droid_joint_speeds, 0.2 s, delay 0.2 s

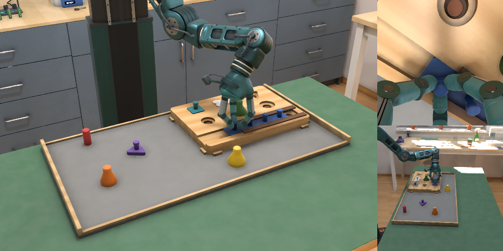R joints -34 33 63 -39 -107 -79, 495 199 64, 0 0 -100, -25 97 0, 12, tips 0 -14 151, 13 8 151, -12 7 151. Torso joints 757. Base. Camera 1495 -284 699, -82 28 -50, 33 94 -2

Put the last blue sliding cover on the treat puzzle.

[-0.10, 0.12, -0.21, 0.03, 0.01, 0.14, 1.00, 0.000, 0.000, 0.000, 0.000, 0.000, 0.000, 0.000, 0.000, 0.000, 0.000, 0.000, 0.000, 0.00]
